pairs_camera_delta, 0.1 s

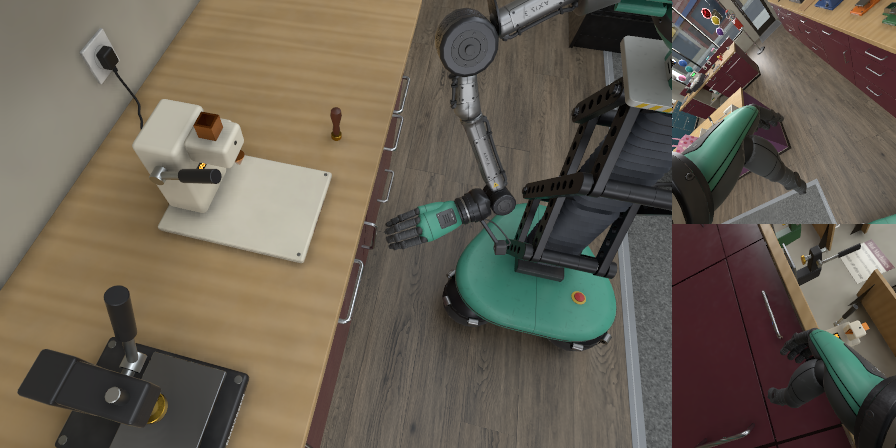R 152 33 971, -63 24 74, -69 26 -67, 57, tips 15 11 124, 22 83 125, 4 83 125, -12 84 121, -27 86 109. L 548 60 291, 2 50 87, 25 -84 48, 96, tips 15 12 123, 21 -106 124, 4 -106 125, -13 -107 122, -28 -104 102. Camera 937, -2 -50 -87

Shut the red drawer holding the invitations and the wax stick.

R: position x=+2 y=+0 z=-1 rotation rx=+0.1 ry=+0.0 rz=+0.0 grip=-1 thumb thumb_x=+0 thumb_y=+0 thumb_z=+0 index index_x=+0 index_y=+0 index_z=+0 middle middle_x=+0 middle_y=+0 middle_z=+0 ring ring_x=+0 ring_y=+0 ring_z=+0 little little_x=+0 little_y=+0 little_z=+0 | L: position x=-1 y=-1 z=+0
